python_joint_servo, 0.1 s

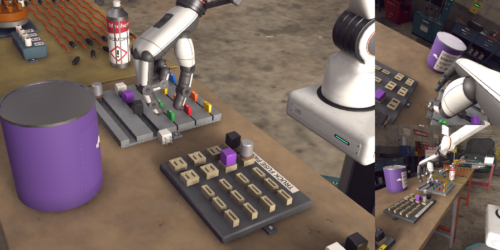R joints 9 1 117 23 33 -37, 616 4 80, 1 20 -98, 100 -1 1, 10, tips 22 45 175, 22 90 177, 9 62 103, -14 57 92, -30 55 83. Torso joints 372. Base. Camera 1001 734 532, -43 -74 -52, -87 50 2
arm.servo_j([0.160, 0.021, 2.050, 0.406, 0.577, -0.642])
arm.gripper.move(0.010)
arm.move_thumb(0.022, 0.045, 0.175)
arm.move_index(0.022, 0.090, 0.177)
arm.move_middle(0.009, 0.062, 0.103)
arm.move_ring(-0.014, 0.057, 0.092)
arm.move_little(-0.030, 0.055, 0.083)
torso.move(0.372)
base.move(0.000, 0.000, 0.000)

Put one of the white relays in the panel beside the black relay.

arm.servo_j([0.270, 0.067, 2.050, 0.688, 0.700, -0.949])
arm.gripper.move(0.016)
arm.move_thumb(0.022, 0.040, 0.177)
arm.move_index(0.021, 0.093, 0.178)
arm.move_middle(0.009, 0.062, 0.105)
arm.move_ring(-0.014, 0.057, 0.094)
arm.move_little(-0.030, 0.055, 0.085)
